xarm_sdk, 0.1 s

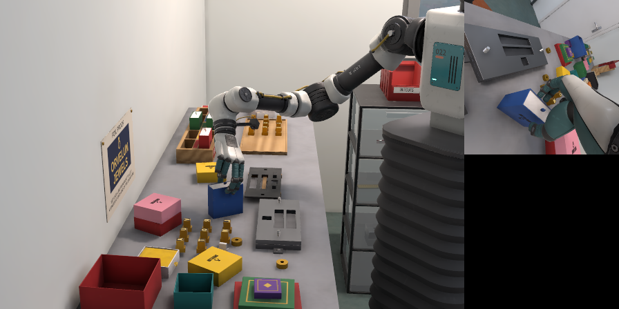R 463 -386 86, 30 -5 -95, 17 99 0, 49, tips 15 15 124, 24 80 125, 6 80 125, -10 40 66, -21 39 59. Base. Camera 1361 899 738, -55 -77 -34, -81 58 0
arm.set_servo_cartesian([463.3, -386.4, 86.4, 179.9, 17.7, 170.1])
arm.set_gripper_position(436)
arm.move_thumb(15.1, 15.4, 124.4)
arm.move_index(23.6, 79.8, 125.4)
arm.move_middle(6.3, 79.6, 125.0)
arm.move_ring(-10.1, 40.0, 65.8)
arm.move_little(-21.4, 39.4, 59.4)
base.move(0.0, 0.0, 0.0)

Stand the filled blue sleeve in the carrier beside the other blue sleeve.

arm.set_servo_cartesian([462.2, -386.3, 82.7, 179.9, 17.7, 169.9])
arm.set_gripper_position(452)
arm.move_thumb(15.2, 13.6, 124.5)
arm.move_index(23.6, 79.9, 125.5)
arm.move_middle(6.3, 80.6, 125.0)
arm.move_ring(-10.2, 40.1, 65.2)
arm.move_little(-21.2, 39.4, 59.8)
